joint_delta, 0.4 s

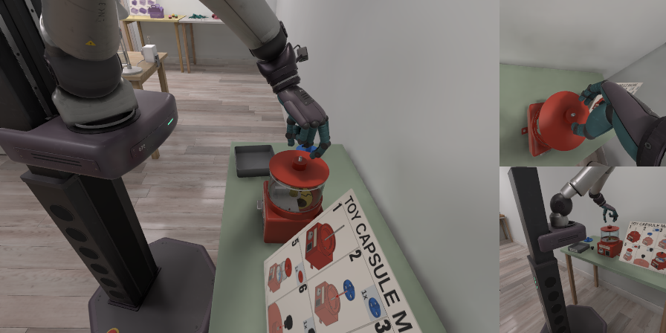R joints 34 52 74 121 81 -73 -63, 481 94 993, -1 0 -100, 88 -48 -1, 47, tips 15 16 124, 24 79 125, 6 78 125, -10 40 66, -22 39 60. Torso joints 745. Base. Camera 454 -388 1293, -15 77 -61, 98 22 3

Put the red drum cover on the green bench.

R485515476503476503520499t500499500i500500500m500501500r500500499l500500500 B500500500
